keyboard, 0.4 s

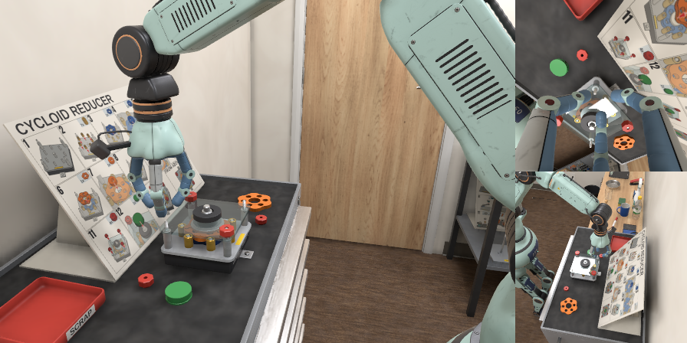R -164 303 612, 0 100 0, -13 0 99, 34, tips 0 -25 146, 22 13 146, -22 13 147. Base. Camera 1380, 0 37 93, 100 0 0

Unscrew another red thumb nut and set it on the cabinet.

> d11 r2 w36 e43
